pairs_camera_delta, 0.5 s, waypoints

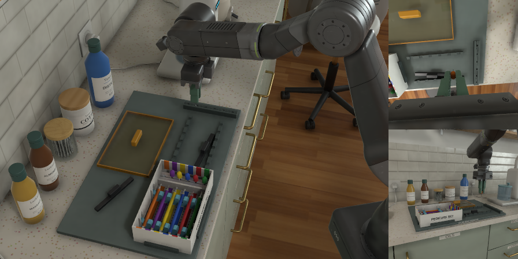R 4 -88 1335, 0 70 71, 26 -68 68, 10. Base. Camera 1007, 0 -71 -70

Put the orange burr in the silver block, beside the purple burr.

position x=-76 y=+140 z=-120 rotation rx=-0.5 ry=+0.0 rz=+0.0 grip=-10 | base forward=+0 left=+0 turn_left=+0.0
